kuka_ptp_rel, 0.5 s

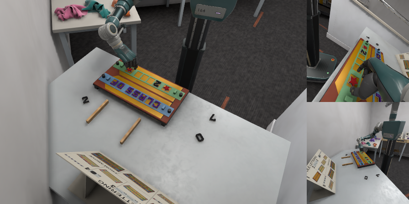R joints -45 43 33 115 89 -81 -76, 224 -337 39, -9 3 -100, 36 93 0, 31, tips 15 15 124, 15 79 125, 6 43 74, -10 40 66, -21 39 60. Torso joints 856. Base. Camera 1084 -85 886, -60 -7 -79, -20 98 6

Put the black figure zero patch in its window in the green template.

PTP_REL {A1 11.42, A2 2.49, A3 -13.33, A4 8.01, A5 -8.82, A6 6.07, A7 21.43}
GRIP(32.0)
